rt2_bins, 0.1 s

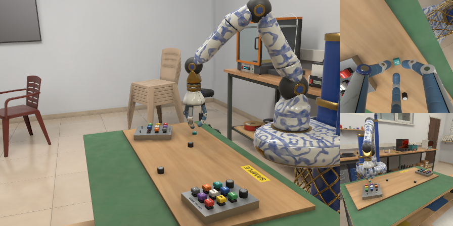R 425 -165 57, 1 -1 -100, -38 93 -1, 28, tips 0 -22 146, 19 11 146, -19 11 146. Base. Camera 892 1092 462, -27 -93 -25, -96 28 -4

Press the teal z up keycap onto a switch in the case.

0 128 128 128 128 128 128 204 128 128 128 128 128 128 128 128 128 128 128 128
